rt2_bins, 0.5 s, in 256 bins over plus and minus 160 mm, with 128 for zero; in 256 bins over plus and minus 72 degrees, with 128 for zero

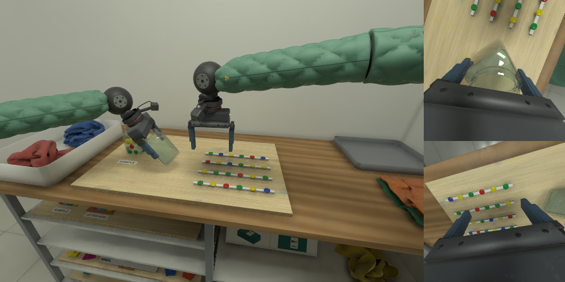R 662 201 974, 1 -3 -100, -14 99 -3, 110. L 690 419 924, 29 -41 -86, -94 -28 -19, 100. Camera 148 34 1264, 85 27 -45, 31 -95 0

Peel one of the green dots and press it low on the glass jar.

0 123 144 83 128 128 128 184 133 133 118 87 145 164 47
